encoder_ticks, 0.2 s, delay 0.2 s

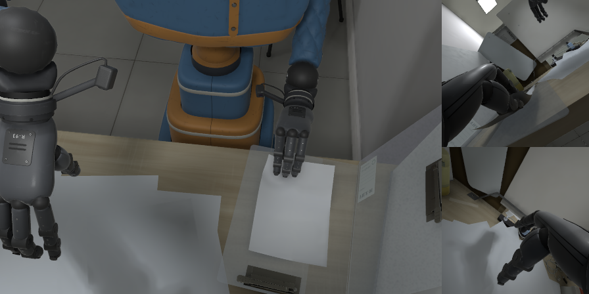R joints 55 20 -45 95 25 -93 44, 592 -126 282, 0 0 -100, 100 0 0, 96, tips 17 -13 122, 29 106 124, 6 107 125, -18 107 121. L joints -32 -3 -5 97 -4 25 -2, 342 178 35, 77 -5 -64, -64 5 -77, 0, tips 17 -35 125, 24 -49 124, 6 -48 125, -13 -48 121. Torso joints 430. Camera 828 123 813, -56 -8 -83, -13 99 -1
2678,2271,1540,3132,2329,993,2545,96,17,-13,122,29,106,124,6,107,125,-18,107,121,1682,2018,1995,3154,2008,2331,2027,0,17,-35,125,24,-49,124,6,-48,125,-13,-48,121,430

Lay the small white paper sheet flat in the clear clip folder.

2679,2271,1541,3133,2330,991,2545,96,17,-13,122,29,106,124,6,107,125,-18,107,121,1671,2034,1980,3161,2056,2335,1988,17,17,-28,124,26,-65,125,6,-62,125,-14,-62,121,429
